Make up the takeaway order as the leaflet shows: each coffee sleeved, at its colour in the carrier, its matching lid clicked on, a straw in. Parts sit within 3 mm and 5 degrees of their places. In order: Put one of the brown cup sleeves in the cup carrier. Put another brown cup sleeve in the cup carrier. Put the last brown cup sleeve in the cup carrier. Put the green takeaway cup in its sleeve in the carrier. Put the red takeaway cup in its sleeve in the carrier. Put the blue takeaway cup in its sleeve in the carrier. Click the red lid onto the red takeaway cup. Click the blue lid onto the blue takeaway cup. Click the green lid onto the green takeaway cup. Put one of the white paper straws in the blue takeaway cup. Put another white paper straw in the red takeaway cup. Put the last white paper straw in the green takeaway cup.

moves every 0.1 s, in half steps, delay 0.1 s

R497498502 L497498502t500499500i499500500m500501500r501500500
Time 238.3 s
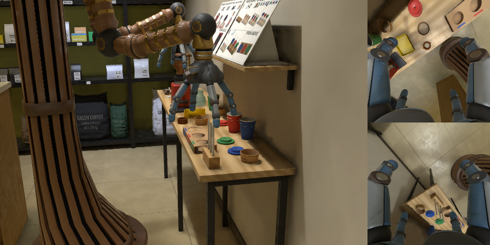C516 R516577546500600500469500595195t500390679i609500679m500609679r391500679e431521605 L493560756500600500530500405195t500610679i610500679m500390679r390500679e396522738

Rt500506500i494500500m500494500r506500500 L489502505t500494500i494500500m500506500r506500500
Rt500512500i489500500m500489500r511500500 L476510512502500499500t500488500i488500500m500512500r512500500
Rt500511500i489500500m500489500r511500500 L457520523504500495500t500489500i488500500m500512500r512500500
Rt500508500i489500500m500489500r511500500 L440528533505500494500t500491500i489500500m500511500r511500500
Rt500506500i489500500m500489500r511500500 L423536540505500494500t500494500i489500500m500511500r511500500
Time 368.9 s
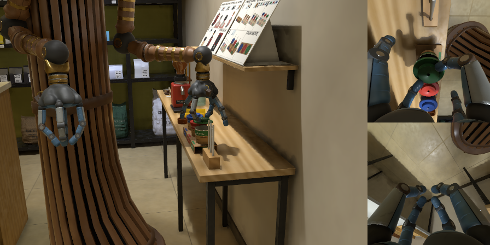C516 R403593530508596473597499524025t500478679i523500679m500523679r477500679e332506627 L521610647500600501441501419048t500534665i615500677m499466664r385500677e431526696

L500524497507500495500
L500520500
L498516501502500499500m500509496
L500512503
L500510500
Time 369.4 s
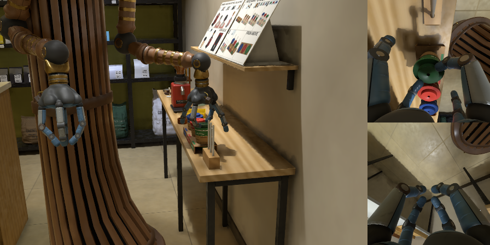C516 R403593530508596473597499524025t500478679i523500679m500523679r477500679e332506627 L521616646503600506442507419048t500534665i615500677m499466664r385500677e432527695

L500508500
L500510500
L500512500
L501514502
L501514502
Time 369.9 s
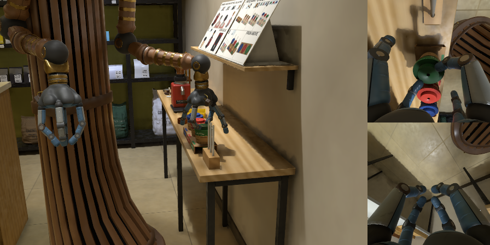C516 R403593530508596473597499524025t500478679i523500679m500523679r477500679e332505627 L521617646504600507442508419048t500533664i615500677m499466664r385500677e432527695

hold
hold
R519496509503496500500 L501506502t500496499m501507498
R537494518507492503500 L501504502t500499499m500503499
R561492528511488505500 L501502502t500500501m500500501
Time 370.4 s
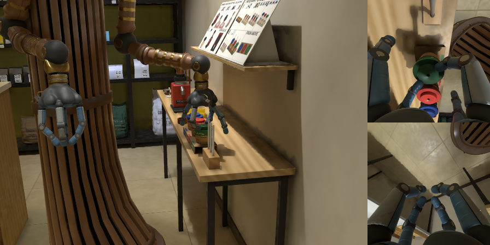C516 R404592531508596474597498525025t500478679i523500679m500523679r477500679e332506627 L521618646504600506442507419048t500533664i615500677m499465664r385500677e432527695

R580488537512482506500 L501498502t500501501m500498502
R590486542515480507500 L501496502t500502503m500497504
R595488545516480506500 L501496502t500504506m500496505
R596488550515480504500 L500494500t500505506m500496505
R594488551515480504500 L500492500t500504504
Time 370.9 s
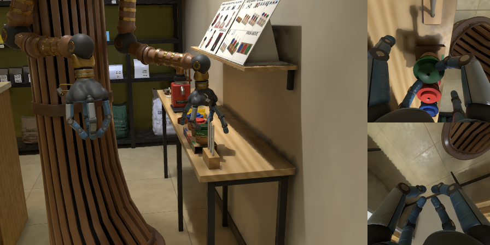C516 R426590541506599487592500540025t500478679i523500679m500523679r477500679e340514616 L521617646504600506442507419053t500535666i615500677m499462668r385500677e432527695

R593488552513480505500 L498482504t500504502
R594490554512480504500 L496472508500504500500t500500498
R592490555511482502500 L490470517499516496500t500498498i513500494r487500494
R589490557508484501500 L481474525498526494500t500499499i517500491r483500491
R587488561507484503500 L474478536500532493500t500502502i517500490m501501500r483500490
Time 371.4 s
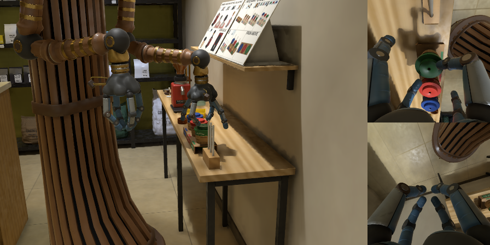C516 R452587556504600499583498556025t500478679i523500679m500523679r477500679e356523603 L521612648505600506437508422058t500537668i618500676m499460671r382500676e429526697

R587490561507484503500 L467480543500536490500i516500489r484500489
R587492561506486501500 L458482552500536490500t500502502i513500490r486500490
R586492564504488499500 L446486555499536488500i510500492r489500492e424466563
R585494565503488500500 L432496563499532488500i506500495r494500495
R583496566502488499500 L417508570499526488500i504500497
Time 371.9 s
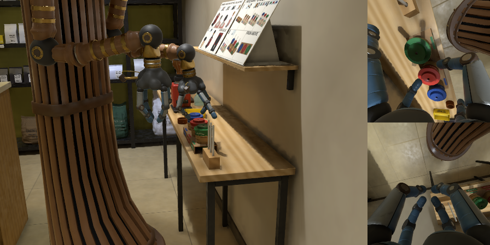C516 R476585573501600503574497567025t500478679i523500679m500523679r477500679e375527594 L511606660515599502416514447060t500540671i642500661m500460671r357500660e411520709

R583498569502488499500 L412524567499520488500
R581500570502488499500 L412536562500514490500r497500497
R580506569499490498500 L415548557500510493500
R582510567499490498500 L419556552500508493500e452450543
R582516567499490498500 L424558548498506494500
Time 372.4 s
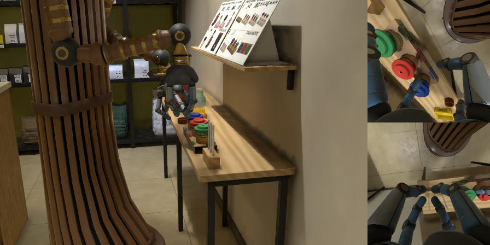C516 R499585592500600503567498575025t500478679i523500679m500523679r477500679e396527587 L489614677524597498410521463060t500540671i646500657m500461671r357500660e389505726

R579520567499490498500 L431558544499504496500
R575526565499492498500 L447546532500504497500
R567528558499492498500 L464530518
R550524540500494497500 L481514508
R530520525 L492504503
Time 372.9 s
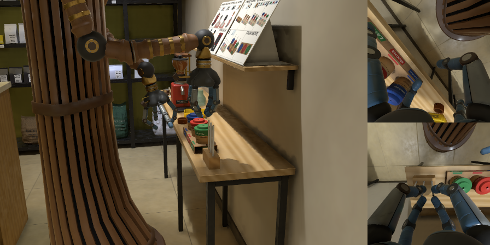C516 R521592609499600500560501580025t500478679i523500679m500523679r477500679e421522585 L474627687527596496409524467060t500540671i646500657m500461671r357500660e383497731

R512512511502498496500
hold
hold
hold
hold
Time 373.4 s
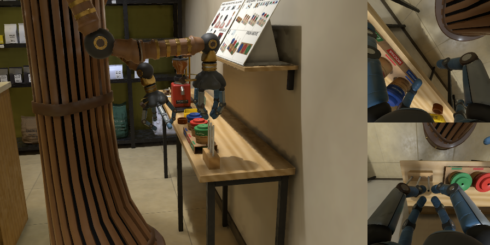C516 R525594613500600500558500581025t500478679i523500679m500523679r477500679e425521586 L473628688527596497409524467060t500540671i646500657m500461671r357500660e382497731

R498514501
R498530501
R497538500
R496538498t500503500i497500500m500498500r503500500
R494532499500500500500t500505500i495500500m500495500r505500500
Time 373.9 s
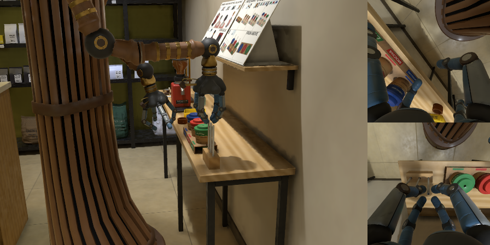C516 R526600613500600500558500581025t500478679i523500679m500523679r477500679e425520586 L473628688527596497409524467060t500540671i646500657m500461671r357500660e382497731

R496522501t500506500i494500500r505500500
Rt500506500i494500500m500495500r506500500
Rt500506500i494500500m500495500r506500500
R496498498i495500500m500495500r506500500
Rt500501499i498500499m500499499r502500499
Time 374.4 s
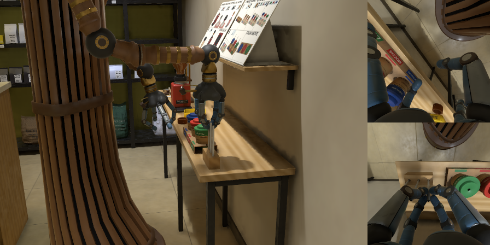C516 R525605613500600500558500581011t500486679i516500680m500517679r484500679e426520586 L473628688527596497409524467060t500540671i646500657m500461671r357500660e382497731

Rt500506497i492500496m500492496r508500496
Rt500501500i498500500m500497500r502500500
Rt500501500i498500499m500499500r502500499
Rt500505496i490500494m500492495r510500494
Rt500510493i483500489m500485490r516500489
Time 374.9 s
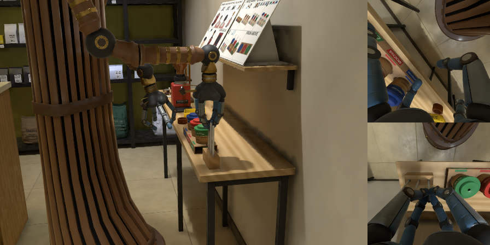C516 R525605613500600500558500581005t500488679i512500679m500513679r487500679e426520586 L473628688527596497409524467060t500540671i646500657m500461671r357500660e382497731

R496498501t500507495i488500492m500489493r512500492
Rt500509495i486500491m500488492r514500491
Rt500512493i481500488m500483489r519500488
Rt500514492i478501486m500480487r522500486
Rt500514491i478501485m500479486r522500485
R497492500t500516490i475500483m500477484r525500483
R497478500t500516489i475500482m500476483
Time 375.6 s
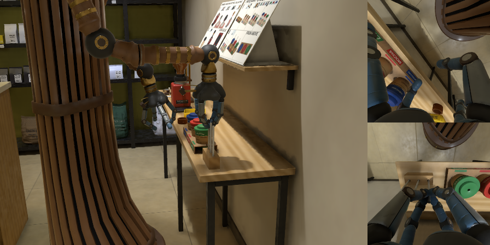C516 R525605613500600500558500581001t500490677i510500677m500511677r489500677e426520586 L473628688527596497409524467060t500540671i646500657m500461671r357500660e382497731

R496460498
R497444500
R496442501500502500500
R490452502
R476464507500506500500
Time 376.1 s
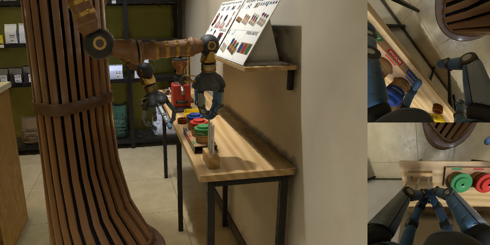C516 R525594613500600500559500581001t500491677i510500677m500511677r490500677e424521586 L473628688527596497409524467060t500540671i646500657m500461671r357500660e382497731

R454472515498512501500
R437474529498516501500
R431472544500520500500
R435472558500522500500
R449472570501522502500
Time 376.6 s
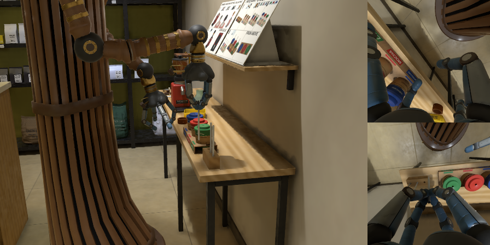C516 R513586620501600500568500573001t500491677i510500677m500511677r490500677e413524588 L473628688527596497409524467060t500540671i646500657m500461671r357500660e382497731

R469472581501520502500
R486470591500516503500
R499472599500512503500
R506474603500506500500
R514476603502500499500
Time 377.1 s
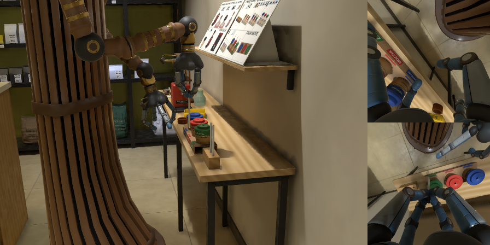C516 R506578643500600499580500561001t500491677i510500677m500511677r490500677e416523593 L473628688527596497409524467060t500540671i646500657m500461671r357500660e382497731

R515480602503494500500
R515484602503490500500
R516486603503486500500
R516492603502480499500
R515498602502476499500
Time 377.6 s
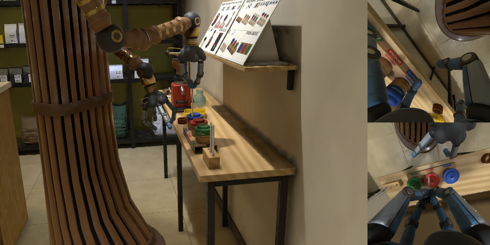C516 R510573671500600499576501565001t500491677i510500677m500511677r490500677e434516603 L473628688527596497409524467060t500540671i646500657m500461671r357500660e382497731

R512502594503476500500
R510504584504478499500
R506508564503482498500
R502510540502486499500
R501508522503490500500
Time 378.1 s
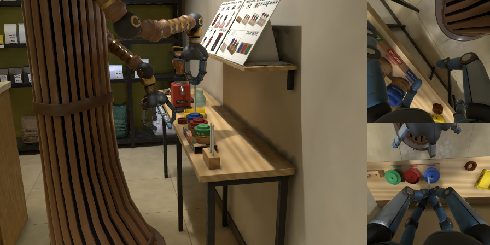C516 R514575696500600499562501579001t500491677i510500677m500511677r490500677e447505617 L473628688527596497409524467060t500540671i646500657m500461671r357500660e382497731

hold
R499500498
R498500497502500499500
hold
R496502498
